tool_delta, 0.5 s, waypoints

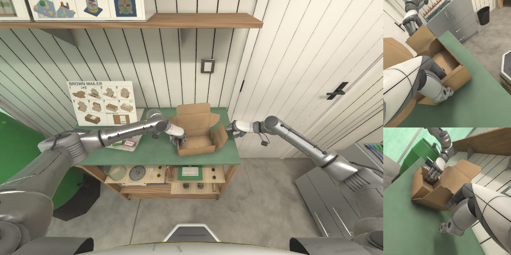R 225 616 496, -37 90 25, -87 -43 26, 25, tips 14 23 134, 17 80 136, 7 47 80, -11 43 72. L -81 659 457, -6 100 0, -100 -6 -4, 3, tips 17 -40 134, 23 -60 135, 7 -59 135, -11 -57 131. Base. Head 0 48. Camera 694, 0 74 67, 100 0 0

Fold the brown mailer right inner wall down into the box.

R519552505497510480499t500500501i500499500m500500500r500500500 L500501504498500500497t503467484i498517492m499508496r500506498 B500500500 E500499
